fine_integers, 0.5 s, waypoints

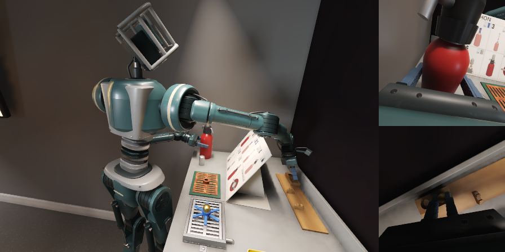R 470 -652 57, 5 -38 -92, -99 -13 0, 17. L 486 -129 99, 36 -92 -18, -93 -36 0, 83. Base. Camera -500 -574 573, 81 49 -31, 52 -85 4
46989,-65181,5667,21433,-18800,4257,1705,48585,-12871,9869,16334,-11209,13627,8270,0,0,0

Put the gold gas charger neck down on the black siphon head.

48799,-60992,21970,24241,-15645,4780,1105,48572,-12911,9870,16329,-11209,13630,7276,-8,3,0
